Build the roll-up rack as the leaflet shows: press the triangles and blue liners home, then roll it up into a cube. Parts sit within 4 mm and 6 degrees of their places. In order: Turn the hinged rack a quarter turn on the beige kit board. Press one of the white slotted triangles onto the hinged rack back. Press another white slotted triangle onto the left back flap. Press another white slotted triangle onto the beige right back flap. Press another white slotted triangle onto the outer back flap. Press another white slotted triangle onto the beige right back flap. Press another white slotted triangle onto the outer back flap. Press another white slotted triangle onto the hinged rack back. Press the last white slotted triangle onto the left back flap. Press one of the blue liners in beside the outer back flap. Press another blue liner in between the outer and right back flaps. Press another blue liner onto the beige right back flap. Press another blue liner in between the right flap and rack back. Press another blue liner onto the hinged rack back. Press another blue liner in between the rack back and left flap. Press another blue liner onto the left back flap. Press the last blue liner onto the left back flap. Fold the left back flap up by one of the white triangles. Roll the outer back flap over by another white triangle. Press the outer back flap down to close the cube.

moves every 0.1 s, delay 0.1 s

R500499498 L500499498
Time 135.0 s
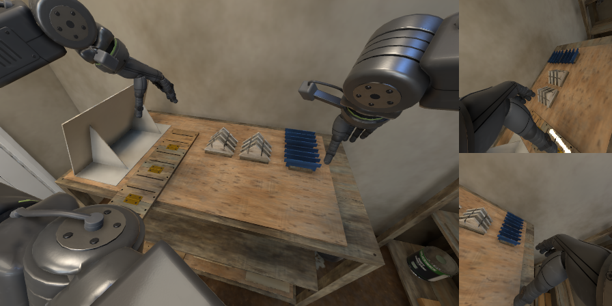C541 R556559322500600500563500577081t513490603i518589604m503590605r489590602l476588586e581498240 L457551352500600500437500422080t513510603i518411604m503410605r489410602l476412586e391532286 E539542

Lt506497501i500497499m500499500
Lt531478501i501492497m500492499r500497499
Lt549452489i503479488m500478494r499490496l498496498
Lt543430472i504474481m500472489r497477487l495492494
Lt510425460i504477481m500475486r496474483l492487488
Lt488446469m500482486r497483488l492488488
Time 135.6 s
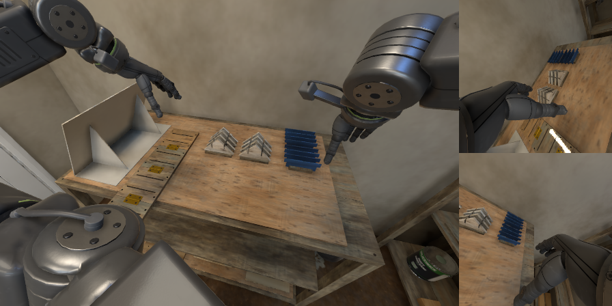C541 R556558322500600500563500577081t513490603i518589604m503590605r489590602l476588586e581498240 L457551352500600500437500422065t562469595i520393594m503390600r488399598l475410584e391532286 E539542

Li501496496m500492493r499492493l495494494
Lt493492495i499500500m500499499r499497497l497497497
Lt496504504i494520515m500519512r500507506l499501501
Lt493517509i492548522m500564512r502542517l502519510
Lt484529509i494566516m501580486r505576499l509553506
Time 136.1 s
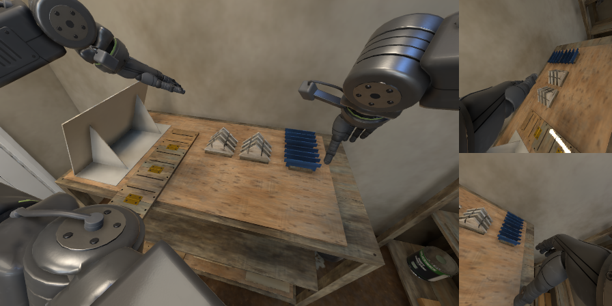C541 R556558322500600500563500577081t513490603i518589604m503590605r489590602l476588586e581498240 L457551352500600500437500422021t551417566i520387590m503379592r485382586l467400576e391532286 E539542

Lt475537501i498552505m502565464r506573467l513563481
Lt476531495i500527498r504543458l510544464
Li500509498r502512472l507516468
Li500503499m500502494
Lt496502497m500501495r500500495
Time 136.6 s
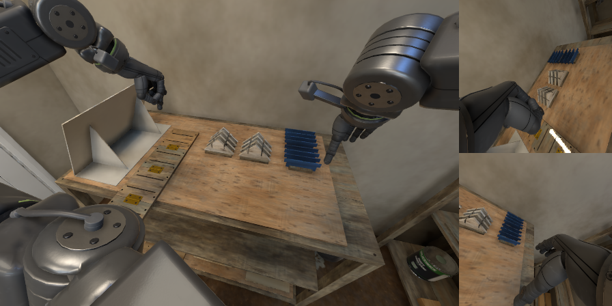C541 R556558322500600500563500577081t513490603i518589604m503590605r489590602l476588586e581498240 L457551352500600500437500422000t523459571i514456606m505463567r492466561l481467555e391532286 E539542

Rt506503501i500503499m500501500 Lt498502498
Rt531522501i501508497m500508499r500503499 Li500501500l500500499
Rt549548489i503521488m500521494r499511496l498504498
Rt543570472i504527481m500528489r497524487l495508494
Rt510575460i504523481m500525486r496526483l492513488 Lt499500500
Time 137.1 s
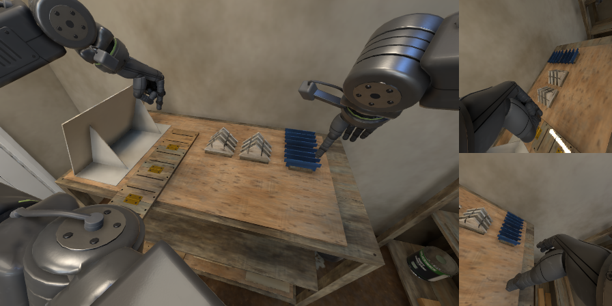C541 R556558322500600500563500577077t542508604i519597601m503599604r489594601l476588585e581498240 L457551352500600500437500422000t518463568i514459605m505464562r492466556l481468550e391532286 E539542

Rt489554469i502514486m500518486l492512488
Rt483528483i501503497m500508493l495506493
Rt492508495i499499501m500502499r500502498
Rt495496504i494478517m500483511r500490508l499499501
Rt493483510i492450524m500438513r502455517l501481510
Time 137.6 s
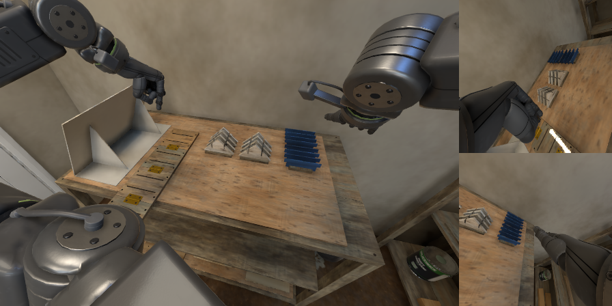C541 R556558322500600500563500577025t551584564i522618584m503626588r485619584l468599577e581498240 L457551352500600500437500422000t517463568i514459605m505464562r492466556l481468550e391532286 E539542

Rt484471509i494432518m501416483r505423497l508448505
Rt475463501i497446506m502435465r506428465l513437480
Rt475468494m502471465r504459456l511455465
Rt484480495i501486497m501494485l507485468
Rt491490498m500498494
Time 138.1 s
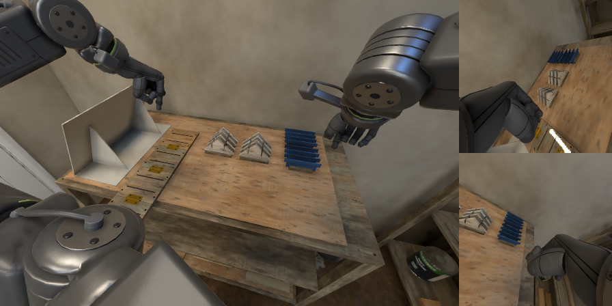C541 R556558322500600500563500577000t527547571i514547606m505539570r491534566l479533565e581498240 L457551352500600500437500422000t517463568i514459605m505464562r492466556l481468550e391532286 E539542

Rt498498499m500499495r500500497l501501495
R498503498501498500500t499499499l500500498 L503503499501501498500
R494508498503496501500t499499499 L508509500501502496500
R488516498505492501500t499499499 L516520501502504491500
R481524498508488502500 L524531503503506486500
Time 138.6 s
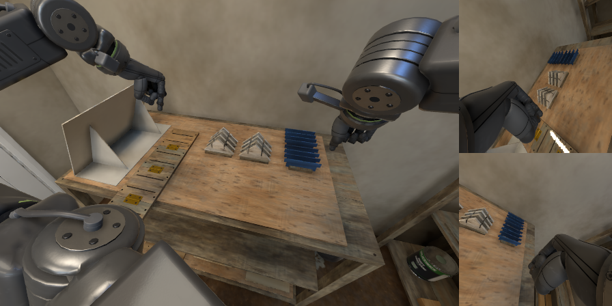C541 R555560322500600501562499579000t519538568i515541605m505537562r492534556l481533550e581498240 L458552353502600500436501423000t517463568i514459605m505464562r492466556l481468550e391533286 E539542

R475532497510484502500 L530540504503508482500
R472536496511481502500 L534545505504509479500
R470538496511480503500e505511511 L537548505504510478500
R470539496511480503500 L539549506504509478500
R469540495511480503500 L544546507504506481500
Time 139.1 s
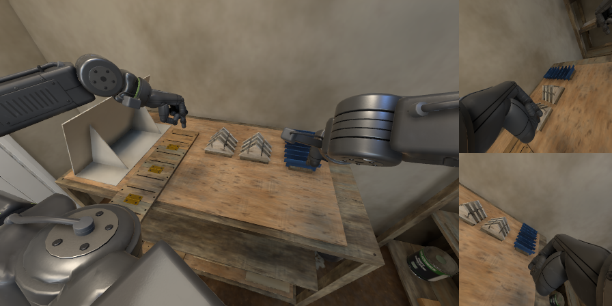C541 R545572322496599514543489589000t518537568i515541605m505537562r492534556l481533550e583502242 L471568355526596502431521431000t517463568i514459605m505464562r492466556l481468550e390541287 E539542

R469540495512480503500 L550541509505502486500
R470538496512480503500 L556532509504498493500
R472536496511481503500 L559523508503494499500
R474534497510482503500 L561515508502491502500
R474534497510482503500 L564509510503487505500
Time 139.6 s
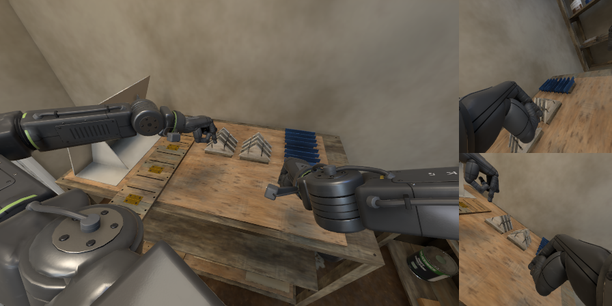C541 R532589321487595527517475595000t518537568i515541605m505537562r492534556l481533550e588514250 L492585359542591506433535434000t517463568i514459605m505464562r492466556l481468550e395544302 E539542

R475532497510483503500e518557516 L567505513503484507500
R480526497509486502500 L569503515504483508500
R487518498506490502500 L571503514504482508500
R493509498504495501500 L571503513503482508500e589533556
L571504512503482509500e595526546
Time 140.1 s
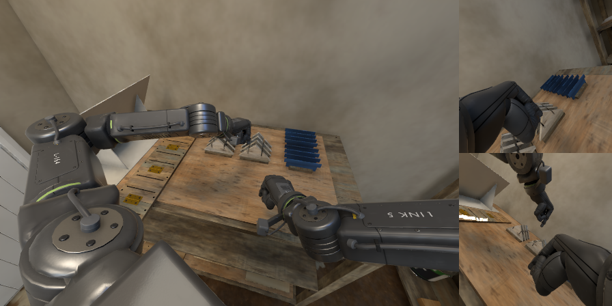C541 R522601321477591535497464593000t518537568i515541605m505537562r492534556l481533550e594533256 L518589365530594515444531423000t517463568i514459605m505464562r492466556l481468550e417560330 E539542

L571505512503483509500e598511536
L572506511503483509500e597486527
Re500500500 L572506511503483510500e598461517
Re500499500 L570505512503483510500e599448506
L567503514504483510500e597452493
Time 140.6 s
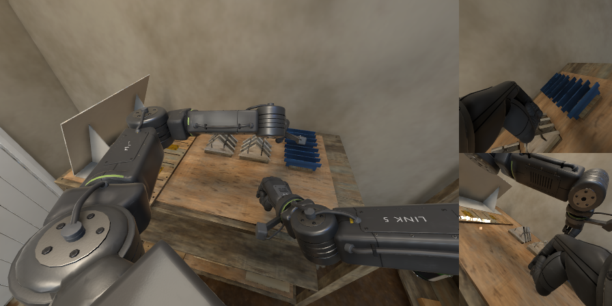C541 R521602321476590536496462592000t518537568i515541605m505537562r492534556l481533550e594535257 L548592370513597522460526412000t517463568i514459605m505464562r492466556l481468550e456561344 E539542

L560501513504485508500e590466484
L548500510504488506500e573476480
L534499506503491504500e552484481
hold
L508498500
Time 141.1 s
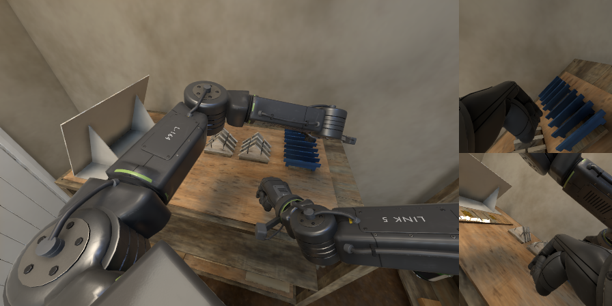C541 R521602321476590536496462592000t518537568i515541605m505536562r492534556l481533550e593535257 L570595375497596527474525407000t517463568i514459605m505464562r492466556l481468550e489546340 E539542

hold
L500499499
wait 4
R499499498
hold
hold
R500499498
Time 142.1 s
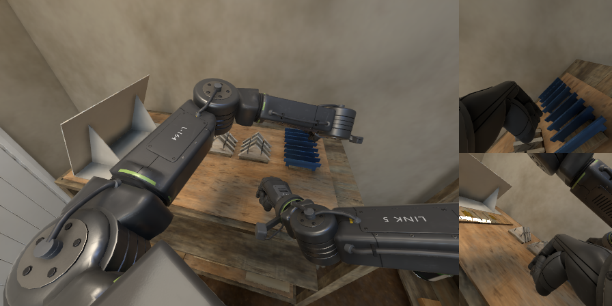C541 R521602321476590536496462592000t518537568i515541605m505537562r492534556l481533550e593535257 L572594376496596528476526406000t517463568i514459605m505464562r492466556l481468550e493545338 E539542

hold
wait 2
B500503505
B501510518
R498500500 B503519534
B503527548
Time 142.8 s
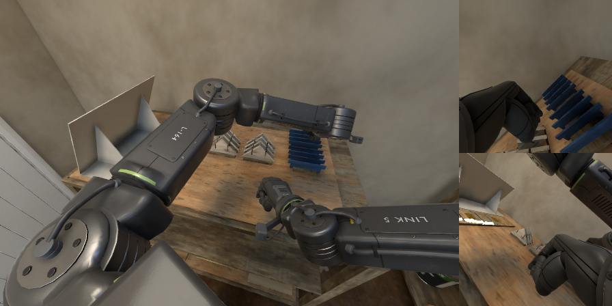C541 R521601321475590536496462592000t518537568i515541605m505536562r492534556l481533550e593535256 L572594376495596528476526406000t517463568i514459605m505464562r492466556l481468550e493545339 E539542

B503534559
L496499501 B504538566
B504540569
B503539568
B503536564
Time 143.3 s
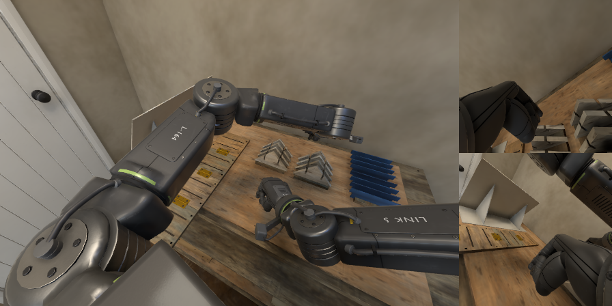C541 R521602320476590536496462593000t518537568i515541605m505537562r492534556l481533550e596535252 L572594375496596528476526406000t517463568i514459605m505464562r492466556l481468550e497545336 E539542

B503531555
B503524543
B502516528
B501507512
hold
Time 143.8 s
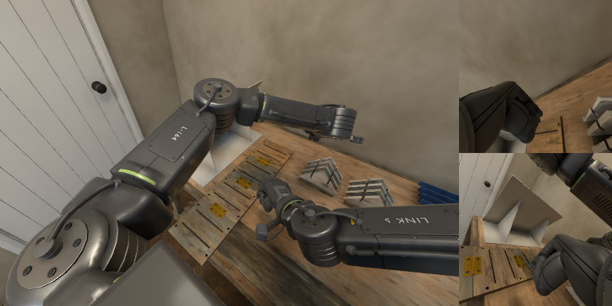C542 R522602320476590536496462593000t518537568i515541605m505537562r492534556l481533550e595535255 L573594375496596527476526406000t517463568i514459605m505464562r492466556l481468550e495545337 E539542

hold
hold
hold
hold
hold
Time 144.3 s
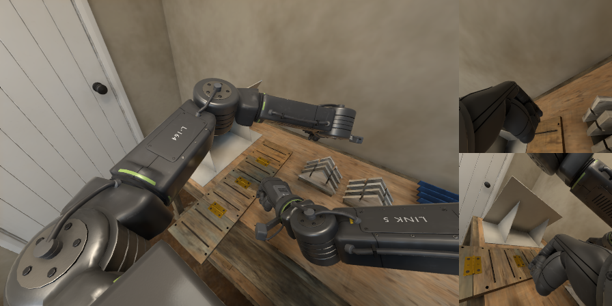C541 R521602321476590536496462592000t518537568i515541605m505536562r492534556l481533550e594535257 L572594376496596528476526406000t517463568i514459605m505464562r492466556l481468550e493545338 E539542

hold
hold
E494501
E472504
E440510
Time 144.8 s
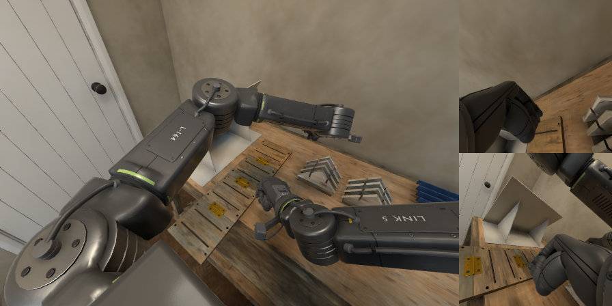C541 R520601321475590535494462592000t518537568i515541605m505537562r492534556l481533550e593535258 L570594377495596528478526406000t517463568i514459605m505464562r492466556l481468550e491545338 E538542

E407515
E382519
E371521
E375520
E396517
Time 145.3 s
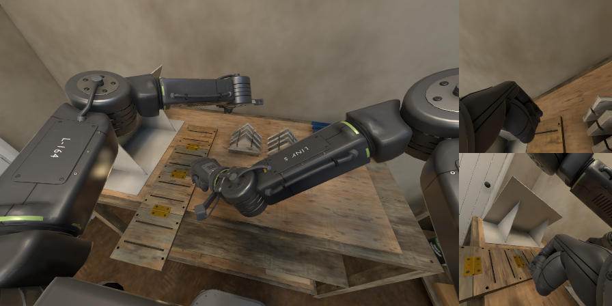C546 R471600319461590518448462576000t518537568i515541605m505536562r492534556l481533550e566533303 L486592393482596521529526408000t517463568i514459605m505464562r492466556l481468550e438543319 E507547

E429511
hold
hold
hold
hold
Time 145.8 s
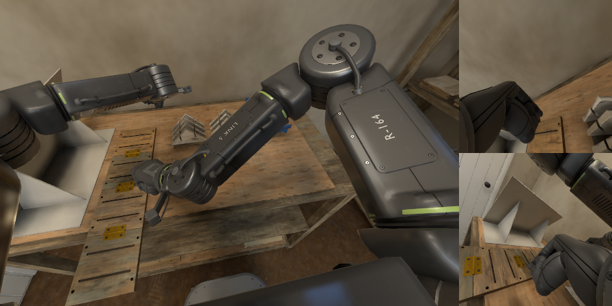C549 R446599307457590505427462557000t518537568i515541605m505536562r492534556l481533550e542533321 L438592381476596515556526421000t517463568i514459605m505464562r492466556l481468550e414543296 E489550

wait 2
R499500499 L500500499
R493502497500499500500 L494504503500502500500e500500500
R484505495499498501500 L486510507499505500500e498499499
R469511492498496502500 L474518515499509499500e493505497
R455515490497494502500 L464526521498512499500e489516495
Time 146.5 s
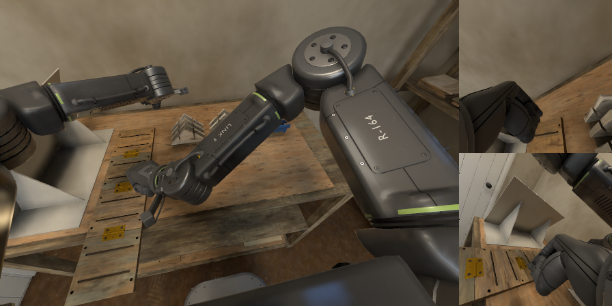C549 R443600306457590504426462556000t518537568i515541605m505536562r492534556l481533550e539533321 L434594383476596515554526420000t517463568i514459605m505464562r492466556l481468550e414542296 E489550

R445519487497492502500e463538497 L456532525498515499500
R440520485496491503500e465552496 L453536527498516499500
R439521485496491504500e466564492 L456540525499515499500e498521500
R439521485496492504500e466565486 L464541521500513500500e505533503
R442522486496492504500e466563480 L477536514500509500500e509531504
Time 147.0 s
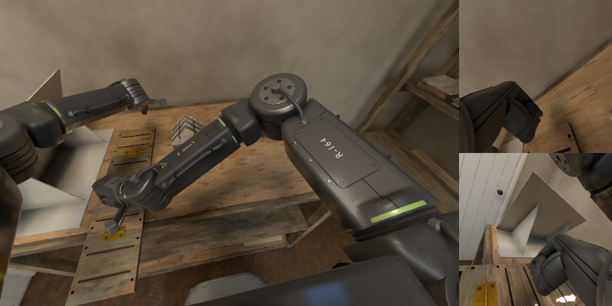C549 R419609300454589493421463549000t518537568i515541605m505536562r492534556l481533550e525550319 L417609394482597515536521409000t517463568i514459605m505464562r492466556l481468550e411551295 E489550

R447522487497493503500e469559476 L487530507500505500500
R460521490498495503500e476549477 L495518502
R476519493499497502500e486539482
R489513496
R497507498
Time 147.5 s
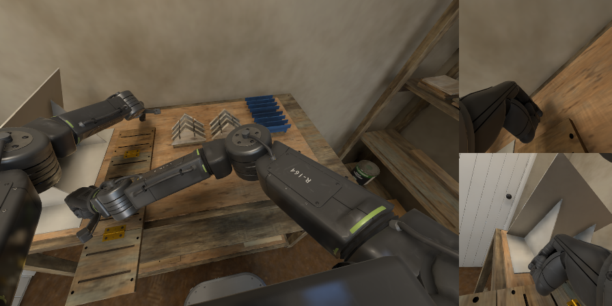C549 R401617296453587486418462543000t518537568i515541605m505536562r492534556l481533550e513571311 L412618397483597516531521407000t517463568i514459605m505464562r492466556l481468550e414559296 E489550

R500502500500500501500
hold
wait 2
L501499498
R502500499 L501500498
R502504498 L501504498500501501500
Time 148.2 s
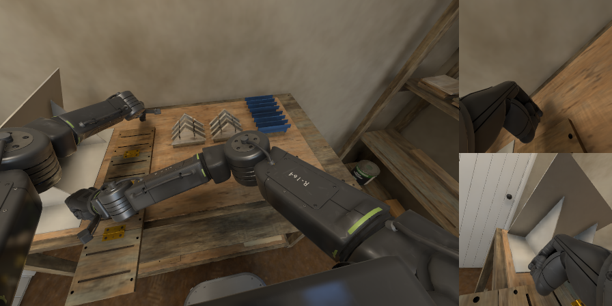C549 R400619296452587486418462543000t518537568i515541605m505536562r492534556l481533550e512574310 L412618397483597517531521407000t517463568i514459605m505464562r492466556l481468550e413559296 E489550

R502509498e502513496 L502508498
R502514499e503521493 L502513498
R501517499e504525491 L502516499
R502516499e503523491 L501516498
R502513499e503518493 L501513498
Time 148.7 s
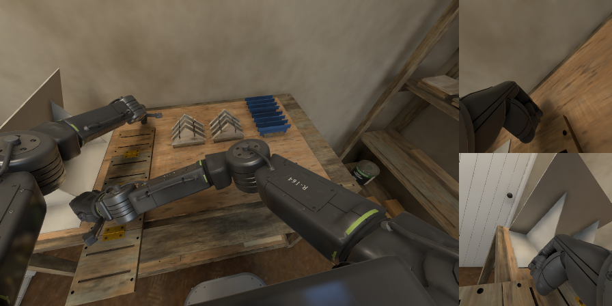C549 R401623296452587486418462543000t518537568i515541605m505536562r492534556l481533550e513580308 L412622397482597517530521407000t517463568i514459605m505464562r492466556l481468550e414561296 E489550

R503508500e504514495 L501507497
R504504500e504511497 L502503495
R505501500e506509498 L502501493
R507500500e507507500 L502500493
R510500499e510509500 L502499494500498500500
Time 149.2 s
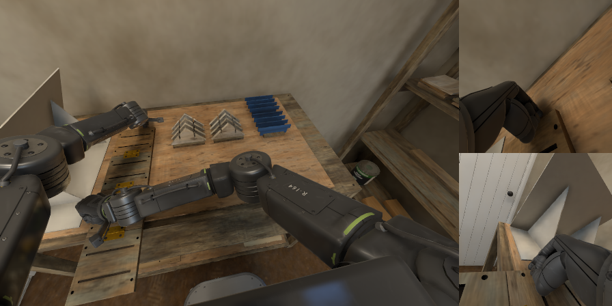C549 R402627296452587486418462543000t518537568i515541605m505536562r492534556l481533550e515586306 L413626396482597517530522407000t517463568i514459605m505464562r492466556l481468550e414563296 E489550

R513499498e513511501 L502499495500496500500
R520499496e520515502 L503498494500492500500
R527499495i500498499e527519502 L503498492500489500500
R533500494e532521501 L503498491501487500500
R536499494e534518502 L502499490500487500500i500503499
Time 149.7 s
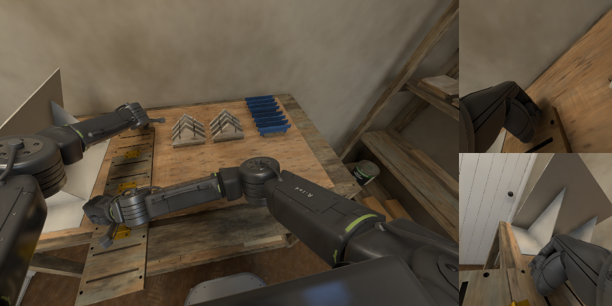C549 R408627295452587486418462543000t518537568i514543605m505536562r492534556l481533550e522592306 L413626394481597515537521410000t517463568i514458605m505464562r492466556l481468550e414563296 E489550

R537500494i500495498 L501499489500487500500
R537500494499499500500i500496499 L501499488500487500500i501504499
R536500495 L500498488500488500500i501505499
R534500496i500497499 L500498488500489501500
R528499498i500498499 L500498490500491501500i500505498
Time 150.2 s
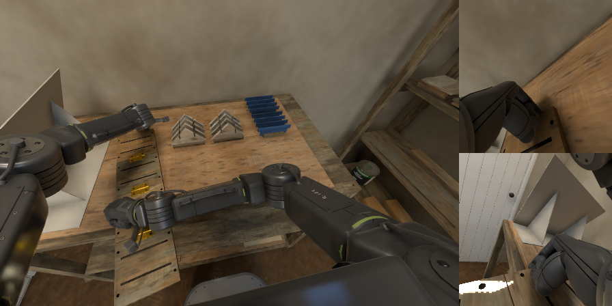C549 R422627293452586485418462543000t518537568i514540605m505536562r492534556l481533550e536598307 L413626390479597512553522418000t517463568i514458605m505464562r492466556l481468550e414562296 E489550

R520499498 L501499492500494500500i500505498
R512499499i500499500 L501499495500496500500
Ri500499500 Li501505498
hold
Ri500499500
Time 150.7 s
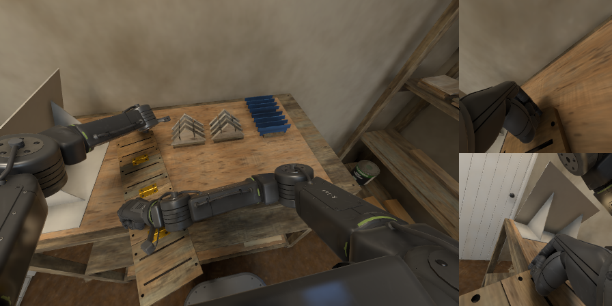C549 R430627292452586485418462543000t518537568i515539604m505536562r492534556l481533550e543599308 L412626387477597510560522423000t517463568i514460604m505464562r492466556l481468550e414562296 E489550

L501498498
Ri499500500
hold
Ri500501500
R505499499 L501499497500499500500
R511499499 L500499495500498500500
R522500499 L499499491500495500500
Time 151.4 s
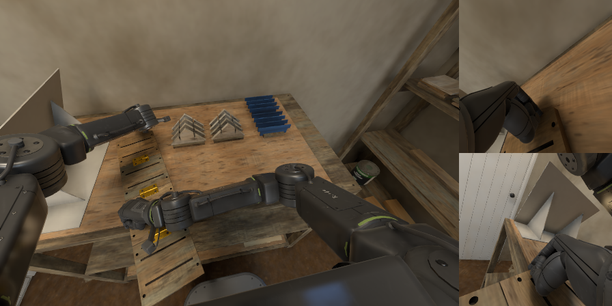C549 R430627292452586485418462543000t518537568i515539604m505536562r492534556l481533550e543599308 L412626387477597510561522424000t517463568i515461604m505464562r492466556l481468550e414562296 E489550

R534500500i499500500e532498504 L498498486500492500500
R544500502e542496504 L498498481500490500500
R551499504i499502501e550493503 L497498478500490500500
R555500505e554490501 L497499475500491500500
R556500507i499502501 L497499473500492500500
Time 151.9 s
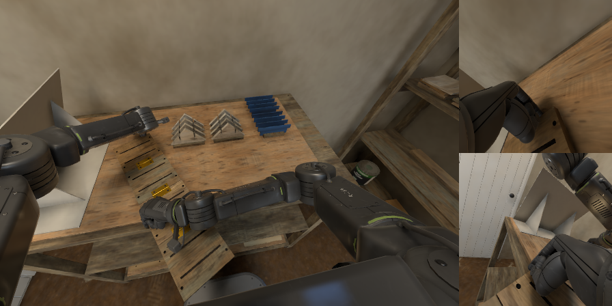C549 R445627293452586485418462543000t518537568i515539604m505536562r492534556l481533550e557599308 L410626380477597507569522431000t517463568i515461604m505464562r492466556l481468550e411561295 E489550

R556500508 L499499471499494500500
R556500509 L503499471499496500500e487491493
R556499509500499500500 L507499472e490487495
R556499509 L510499472500500500500e490483494
R556499509i500499500 L513499473500502500500i500504498e493482496
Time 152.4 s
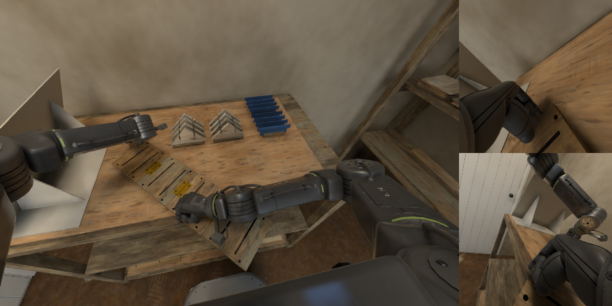C549 R468627297452586485418462543000t518537568i514541605m505536562r492534556l481533550e580593306 L411626369476597506574522436000t517463568i515461604m505464562r492466556l481468550e404558291 E489550

R556500510 L516499473500503500500i500505498e494484497
R556500511i500499500 L520499475499504500500e497486499
R555500512 L523499477499506500500i501505498
R555499514 L526499479499507500500
R554500515 L528499480500508500500
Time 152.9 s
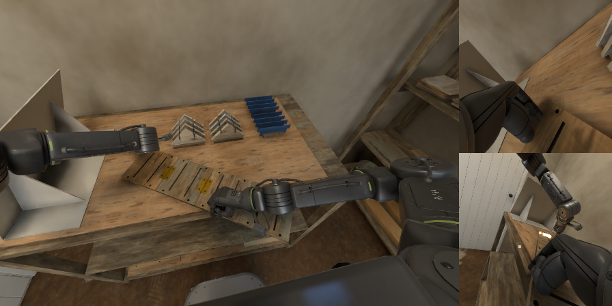C549 R491628301452586485418462543000t518537568i515540604m505536562r492534556l481533550e602581298 L418627359476597507570522432000t517463568i515464603m505464562r492466556l481468550e401552289 E489550

R554500516500499500500 L530500482500509500500
R553500517i499501500 L532500484500510500500
R553499519 L534500486499512500500
R552499520 L535499488499513500500
R552499523i499500500e512464487 L536499490499513500500e515487510
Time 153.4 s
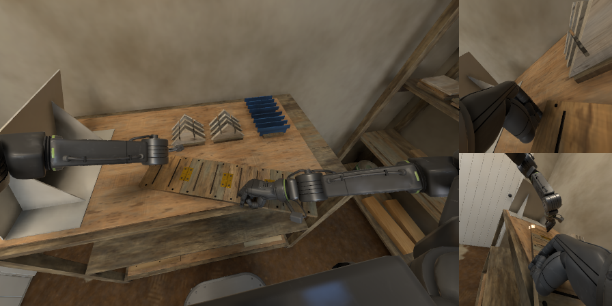C549 R513628308452586485418462542000t518537568i514540604m505536562r492534556l481533550e614563291 L431627353477597510559522423000t517463568i515464603m505464562r492466556l481468550e401552289 E489550

R551499524i500501500e513479481 L536499492500514500500e518486512
R551500524i500501500e514491477 L536499494500515500500
R550501524i499500500e512498476 L537499496500516500500i500502499
R549501525i499501501e510502479 L537499498500517499500
R549501527e507504484 L537500499500517499500
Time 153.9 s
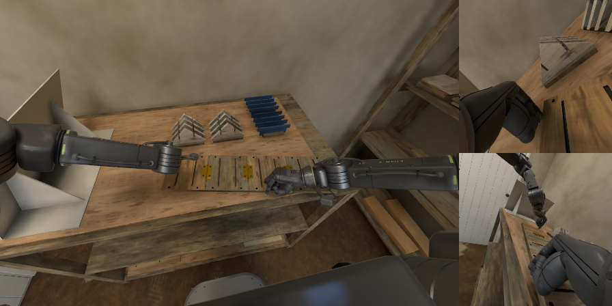C549 R534627319451586485418461542000t518537568i515540604m505536562r492534556l481533550e620553282 L446626350480597515541522412000t517463568i515465603m505464562r492466556l481468550e407548293 E489550

R548500529i500499500e505506489 L537500501500518499500e508501506
R547500530i500501500e502506494 L537500502500519500500i500501499e514500508
R545500530e500506499 L537500502500519500500e511502507
R543500529500500499500e498506504 L535499502500519500500e510504506
R536499525e497505505 L530499502500516499500i500501500
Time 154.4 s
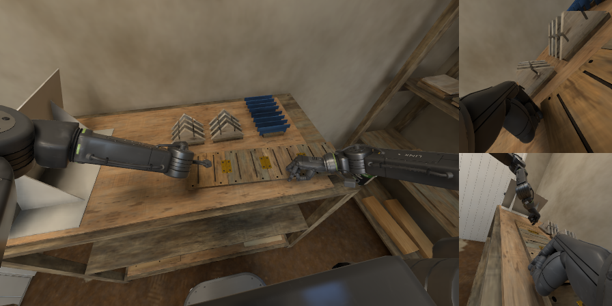C549 R554627331452586484418462542000t518537568i515538604m505536562r492534556l481533550e622555277 L462626351484597519517522404000t517463568i515465602m505464562r492466556l481468550e412547296 E489550

R527499519e497504506 L523499502500513499500
R517498510i499503501e498503504 L513498501500508499500i500502499
R508496502e500502499 L504496499i500502499
R504488500501502499500i499504501 L498488501
R502478504501506499500 L495476503500500499500
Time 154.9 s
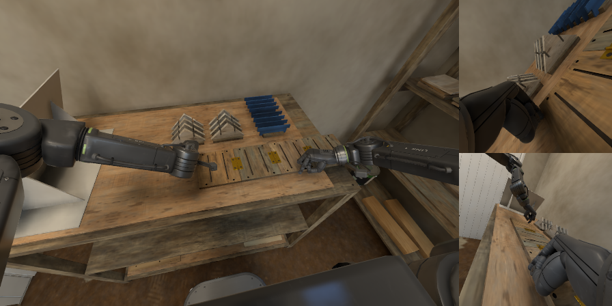C549 R563627337452586484417462542000t518537568i515540604m505536562r492534556l481533550e621557278 L469625352488597521503521402000t517463568i516466602m505464562r492466556l481468550e414548297 E489550

R502469512503511498500i499502501 L494462509499500498500i499498501
R502464521504515498500i500502501 L493451515498499496500i499496502e492470491
R503462527505519498500i500501500 L493443521497498495500i499496502e493467490
R503462530505521498500i500499500 L493439524497498495500e496466490
R504463531506521498500 L494442523497498495500i500497501e498470491
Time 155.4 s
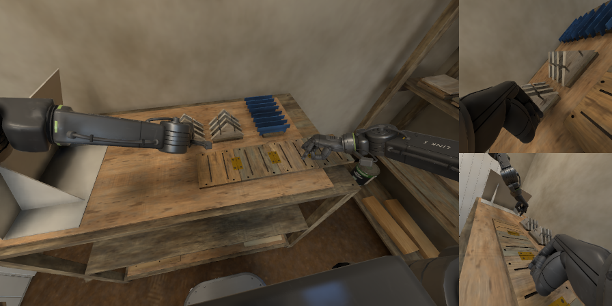C549 R564614345453588497426462555000t518537568i515540605m505536562r492534556l481533550e624555271 L467608358492598518505519402000t517463568i515462604m505464562r492466556l481468550e411539294 E489550

R503464532506521497500 L495449520498498496500e500476493
R503464531506521497500 L496463514499499497500e501484495
R503464531506522497500 L498479507
R502465529506521498500 L498491502500500499500
R501469525505518499500
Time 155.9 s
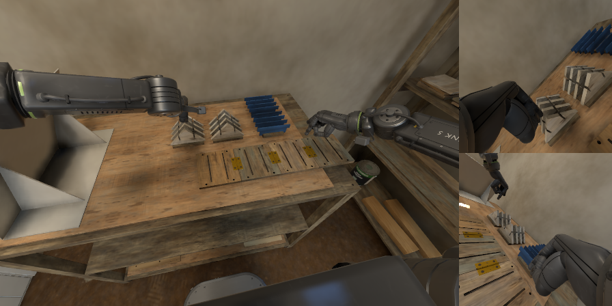C549 R567600359460590517444461572000t518537568i514540605m505536562r492534556l481533550e625554268 L466592364496599516507516402000t517463568i515461604m505464562r492466556l481468550e410529291 E489550

R501477518504513499500
R500487510
hold
hold
hold
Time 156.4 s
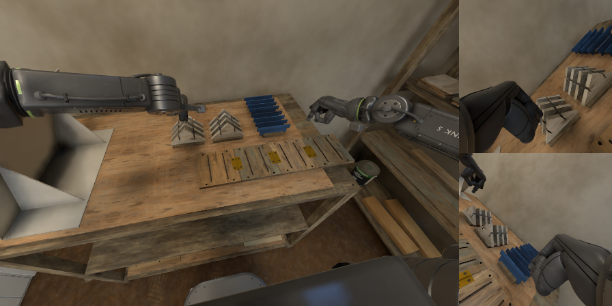C549 R567592366464589527454458578000t518537568i514540605m505536562r492534556l481533550e625553269 L465591365496599516507516402000t517463568i515461604m505464562r492466556l481468550e410529291 E489550

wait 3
R498499498 L498500499
R497499498
hold
hold
L499499498
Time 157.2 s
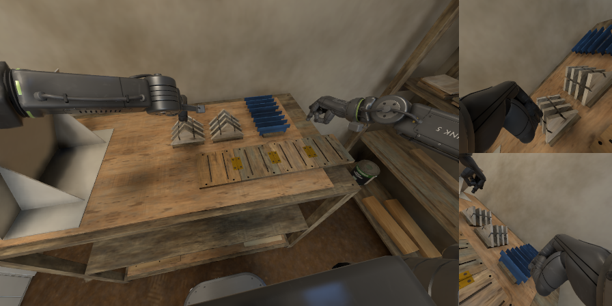C549 R567593366464589527454458578000t518537568i514540605m505536562r492534556l481533550e625553269 L465591365496599516507516402000t517463568i515461604m505464562r492466556l481468550e410529291 E489550

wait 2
Lt500500502i499496501m500500501
Lt500501514i499484504m500499510
Lt498516532i500468504m499491527
Lt496539534i504457500m499468539l501500500
Lt496543522i505465497m500450532
Lt497533506i505479496m501461516
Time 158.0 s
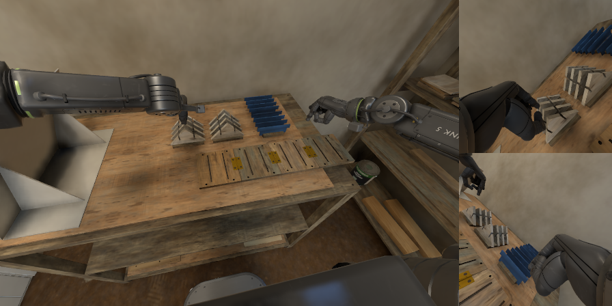C549 R567593366464589527454458578000t518537568i514540605m505536562r492534556l481533550e625553269 L465591364496599516507516402019t515476598i515432608m504456590r492466556l481468550e410529291 E489550

Lt499516498i503490497m502477502
Lm501489499
Lt500503499
hold
Rt500500503i500504501m500500501 Lm500499500
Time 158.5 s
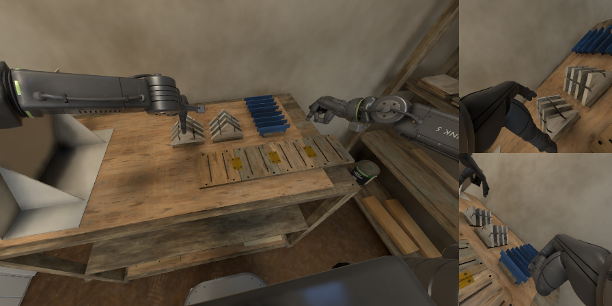C549 R567593366464589527454458578000t518537568i514540605m505536562r492534556l481533550e625553269 L465591364496599516507516402080t513510603i520414605m505411605r492466556l482468550e410529291 E489550

Rt499497519i500518504m499502513
Rt497480534i501534503m499516533
Rt495459532i503540499m500537540l501500500
Rt496456518i505532496m501548529
Rt498470504i505518496m501539511
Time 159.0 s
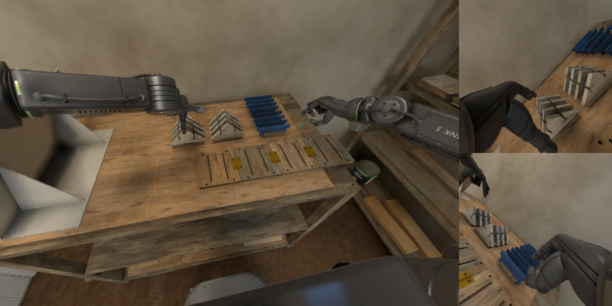C549 R567593366464589527454458578027t515521600i515571608m504550594r492534556l481533550e625553269 L465591364496599516507516402080t513510603i520414605m505410605r492466556l482468550e410529291 E489550

Rt499486498m501522501
Rm500508499
hold
hold
hold
L497501506499499498500t500493501i500501500m500503500
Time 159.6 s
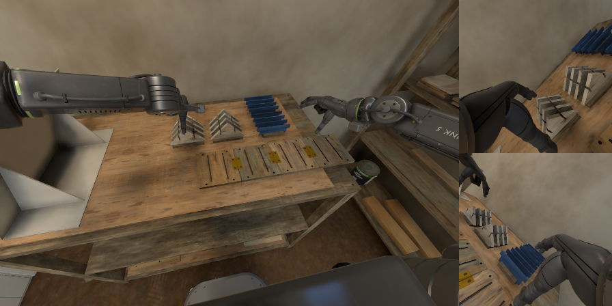C549 R567593366464589527454458578081t512489603i520589604m505589605r492533556l482533550e625553269 L465591364496599516507516402080t513510603i520414605m505410605r492466556l482468550e410529291 E489550

L494503514498499497500t500487501i500507500m500509500
L489507528497498494500t500484501i500510500m500512500
L485510539495497491500t500487500m500512500
L481512549494495489500t500487500i500508499m500512500e515524515
L479514553494495488500t500486500i500510500m500512500e522526518
